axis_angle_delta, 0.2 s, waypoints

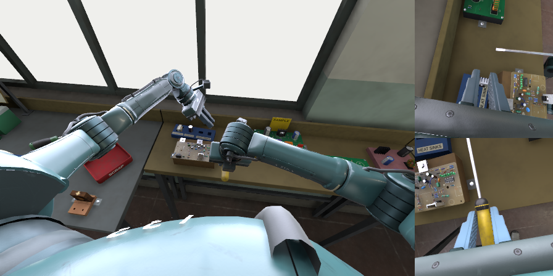R 435 76 889, 31 13 -94, 21 -97 -6, 22. L 590 181 899, 8 -62 -78, -99 -13 0, 15. Base. Head 19 48. Camera 104 26 1380, 63 22 -75, 33 -95 0

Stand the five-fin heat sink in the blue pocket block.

right position: 8.6 0.3 -3.0; rotation: 0.16 -0.68 -0.71 6.3; gripper: 0.0
left position: 1.3 0.5 -4.1; rotation: 0.76 -0.36 -0.54 0.8; gripper: 0.0
base: 0.0 0.1 0.0
head: 0.6 -0.3
